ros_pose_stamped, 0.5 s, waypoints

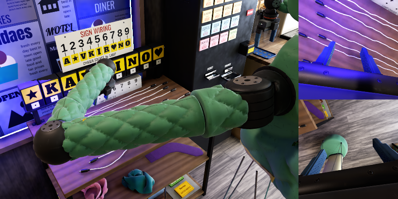R 507 -401 366, 0 0 -100, 0 -100 0, 110. L 730 459 197, 34 10 -94, 27 -96 -1, 60. Base. Camera -305 800 928, 71 -42 -57, -53 -85 -2
right_pose: {position: {x: 0.5075, y: -0.4006, z: 0.3662}, orientation: {x: 1.000, y: 0.000, z: -0.001, w: 0.001}}
right_gripper: {position: 0.1100}
left_pose: {position: {x: 0.7295, y: 0.4590, z: 0.1972}, orientation: {x: -0.975, y: -0.133, z: -0.176, w: 0.028}}
left_gripper: {position: 0.0602}
base: {forward: 0.0000, left: 0.0000, turn_left: 0.000}

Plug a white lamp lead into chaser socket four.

right_pose: {position: {x: 0.5076, y: -0.4014, z: 0.3660}, orientation: {x: 1.000, y: 0.000, z: 0.000, w: 0.001}}
left_pose: {position: {x: 0.7466, y: 0.4615, z: 0.1731}, orientation: {x: -0.964, y: -0.153, z: -0.213, w: 0.035}}
base: {forward: 0.0004, left: -0.0005, turn_left: 0.000}
